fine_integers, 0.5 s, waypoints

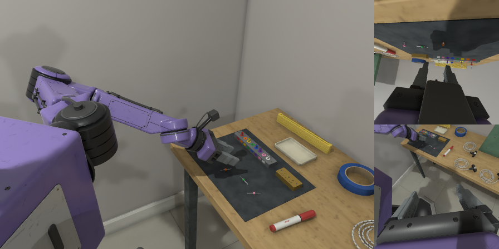R 301 23 1022, 13 69 -71, 99 -9 10, 94. L 298 577 811, 71 41 -58, -47 88 4, 41. Base. Camera 373 -122 1412, -24 78 -58, 96 29 0
30115,2256,102228,-18533,-17676,-8517,9400,29787,57745,81111,-5156,21411,3194,4088,0,0,0

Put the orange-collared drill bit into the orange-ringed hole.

30098,2270,102228,-18529,-17685,-8524,9400,28945,58114,78976,-7246,20979,3646,4088,10,1,0
